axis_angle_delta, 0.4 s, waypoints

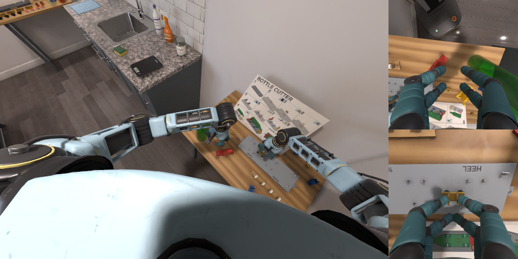R 434 -348 56, 0 -1 -100, 59 81 -1, 13, tips 19 -15 130, 19 15 131, -19 6 127, -19 -7 128. L 383 -40 199, 1 1 -100, 51 86 1, 26, tips 18 21 131, 19 -21 131, -19 -21 131, -19 20 131. Base. Camera 115 12 803, 43 10 -89, 22 -98 0

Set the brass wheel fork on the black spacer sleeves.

right position: 0.0 0.0 -0.8; gripper: 0.0; thumb: 0.0 0.9 -0.3; index: 0.0 -1.4 -0.6; middle: 0.0 -0.5 -0.2; ring: 0.0 0.4 -0.2
left position: 0.0 0.0 0.0; thumb: 0.0 0.0 0.0; index: 0.0 0.0 0.0; middle: 0.0 -0.1 0.0; ring: 0.0 0.0 0.0
base: 0.0 0.0 0.0
